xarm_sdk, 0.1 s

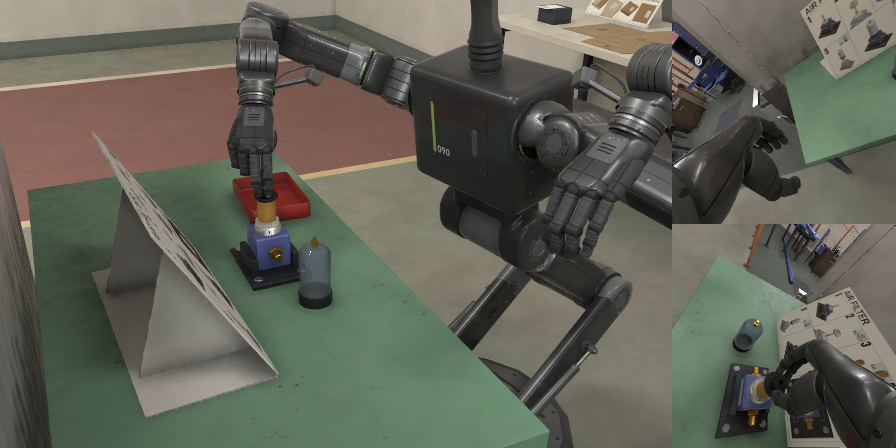R 500 -68 161, 0 0 -100, 59 81 0, 20, tips 15 29 124, 24 65 125, 7 63 125, -10 43 56, -22 42 51. L 350 458 242, 0 0 -100, -100 0 0, 52, tips 15 -13 124, 21 -80 125, 4 -80 125, -12 -81 122, -28 -83 109. Base. Camera 1033 918 652, -51 -73 -45, -82 57 0
right.set_servo_cartesian([499.5, -68.4, 160.7, 179.9, -0.1, 143.9])
right.set_gripper_position(175)
right.move_thumb(14.7, 28.9, 124.2)
right.move_index(23.5, 64.6, 125.2)
right.move_middle(6.6, 62.8, 125.1)
right.move_ring(-10.0, 42.8, 56.0)
right.move_little(-21.8, 42.0, 50.9)
left.set_servo_cartesian([349.9, 457.7, 241.7, 179.9, -0.1, -90.0])
left.set_gripper_position(459)
left.move_thumb(14.9, -13.4, 124.2)
left.move_index(21.0, -80.3, 125.4)
left.move_middle(4.1, -80.2, 125.2)
left.move_ring(-12.4, -81.2, 121.6)
left.move_little(-27.5, -83.0, 109.3)
base.move(0.0, 0.0, 0.0)

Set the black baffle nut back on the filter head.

right.set_servo_cartesian([499.4, -69.4, 158.6, 180.0, -0.1, 126.4])
right.set_gripper_position(41)
right.move_thumb(16.7, 38.9, 121.2)
right.move_index(22.7, 57.9, 123.4)
right.move_middle(6.7, 59.8, 124.0)
right.move_ring(-10.3, 42.4, 56.3)
right.move_little(-21.3, 41.1, 51.4)
left.set_servo_cartesian([350.1, 457.7, 241.6, 179.9, 0.0, -90.0])
left.set_gripper_position(462)
left.move_thumb(15.4, -13.0, 124.2)
left.move_index(20.9, -80.5, 125.4)
left.move_middle(4.1, -79.8, 125.4)
left.move_ring(-12.4, -80.4, 121.6)
